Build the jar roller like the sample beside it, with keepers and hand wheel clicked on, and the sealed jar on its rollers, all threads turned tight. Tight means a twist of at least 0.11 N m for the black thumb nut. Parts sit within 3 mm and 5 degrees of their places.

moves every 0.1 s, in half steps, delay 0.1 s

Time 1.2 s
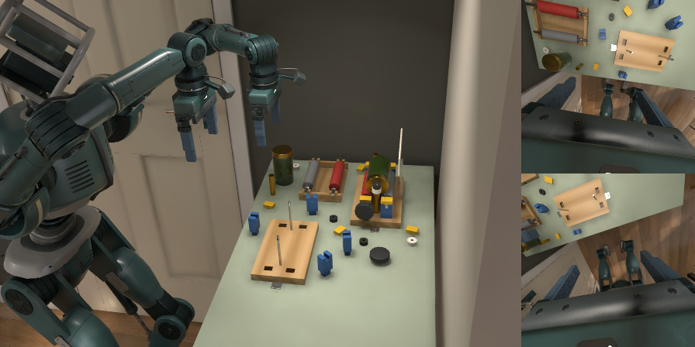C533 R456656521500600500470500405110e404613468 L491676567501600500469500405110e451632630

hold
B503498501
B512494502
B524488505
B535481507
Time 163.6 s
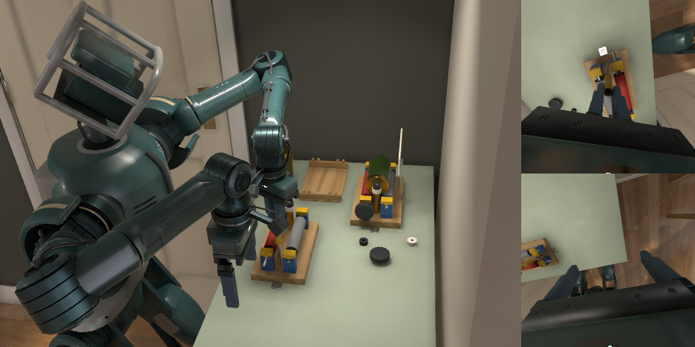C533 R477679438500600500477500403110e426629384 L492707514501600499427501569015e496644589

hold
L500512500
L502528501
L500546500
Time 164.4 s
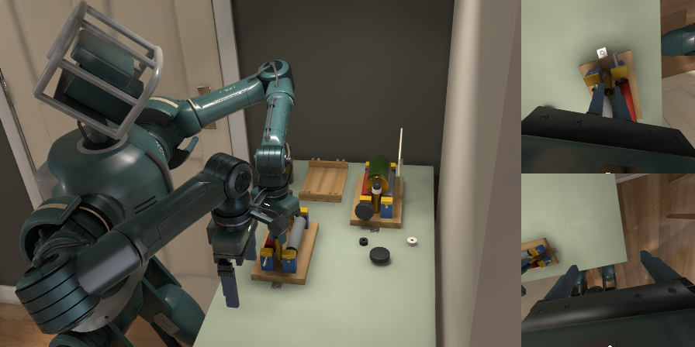C533 R477678438500600500477500403110e426629384 L492721514500600499427501569015e498651588

L500520500500500500510
hold
hold
hold
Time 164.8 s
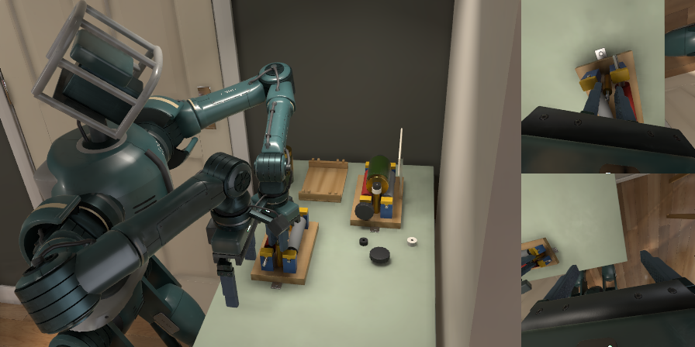C533 R477678438500600500477500403110e426629384 L492724514501600499427501569025e498652588

hold
L502486501
L506470501
L525448504
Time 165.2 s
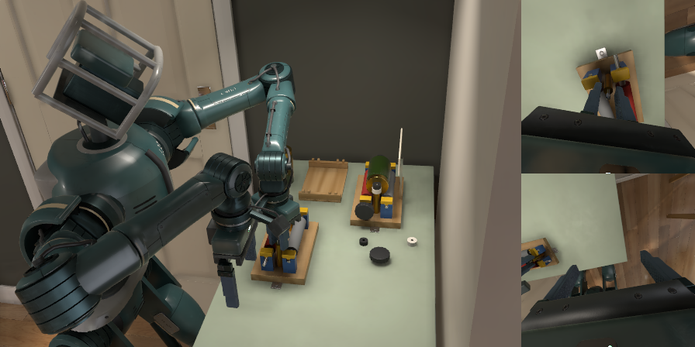C533 R477679438500600500477500403110e426629384 L493721514501600499427501569025e498651588

L547440509501500498515
L574460515505502496500
L593488518506502497500e498496504
L599512519505502496500e502504496
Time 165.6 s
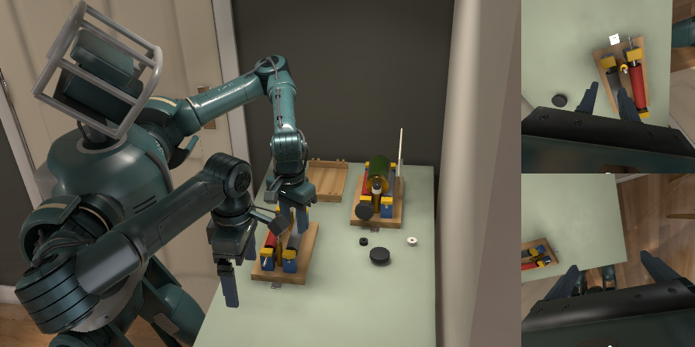C533 R477678438500600500477500403110e426629384 L505712517502600501428501569039e496647590

L598524521506504494500
L598532521506504494500
L598534521506502494500
L599534519506502494500
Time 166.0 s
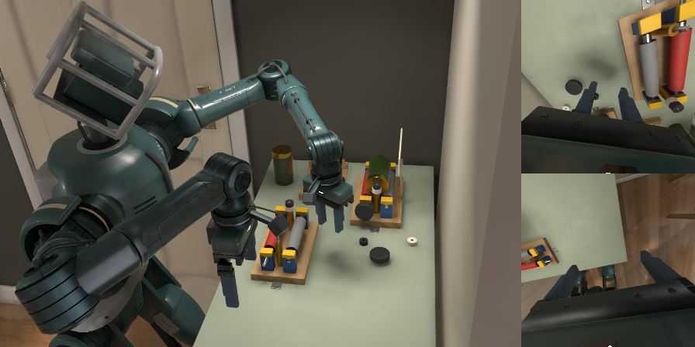C533 R477678438500600500477500403110e425629384 L527717521505600505429500571040e497650589

L599532519506504494500e512518473
L596532520506504494500e514518466
L599532519504502493500e515522460
L599534519504502493500e513522455
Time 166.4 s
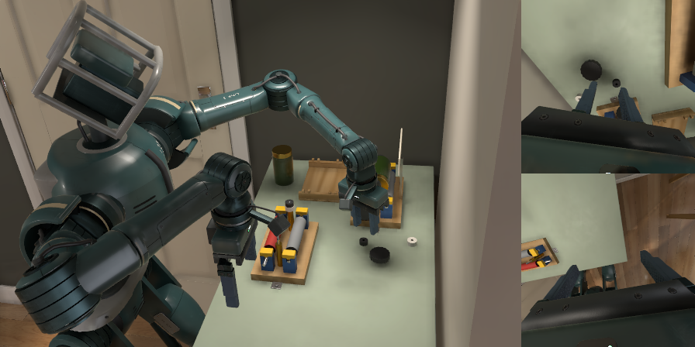C533 R477679438500600500477500403110e426629384 L551725526510599509431500572040e501656580

L597534518506504494500
L593534516506504494500
L585536516504502493500
L561532510503502495500
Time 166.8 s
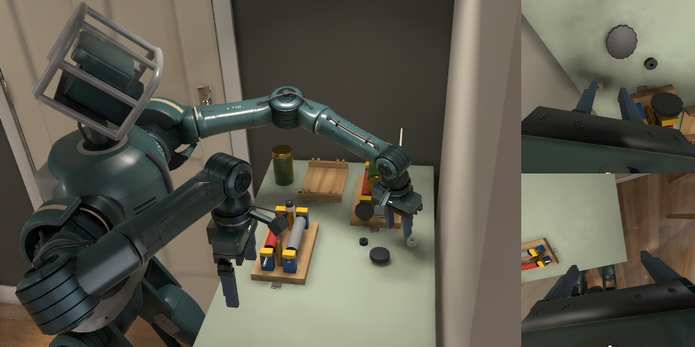C533 R477678438500600500477500403110e425630384 L570732531513598513432500574040e504663567

L534526505502502496500
L515516501
hold
hold
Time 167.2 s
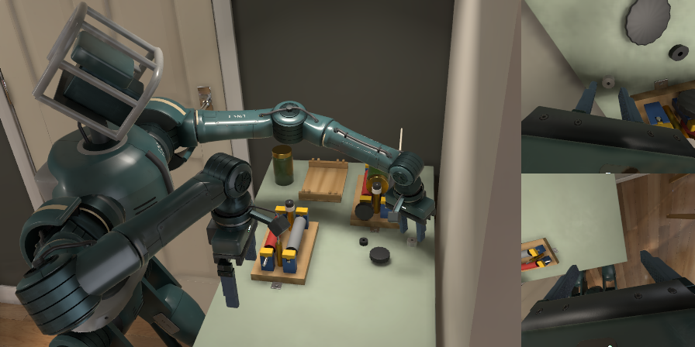C533 R477679438500600500477500403110e425630384 L575736532514598513433500574040e504667562

hold
hold
L501510498
L501518498501500498500
L502524501
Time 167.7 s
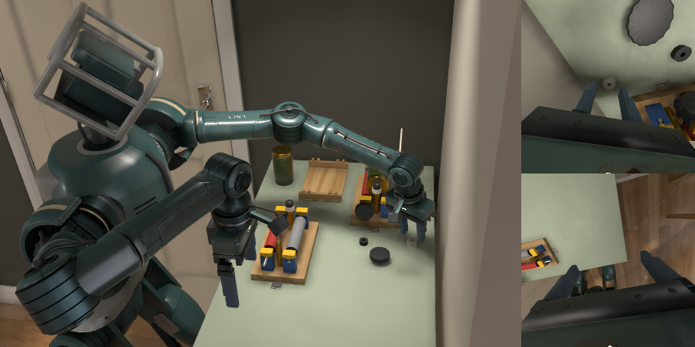C533 R477679438500600500477500403110e425630384 L575737531515598513433500574040e504667562

L503524504
L502518501
L502510501
hold
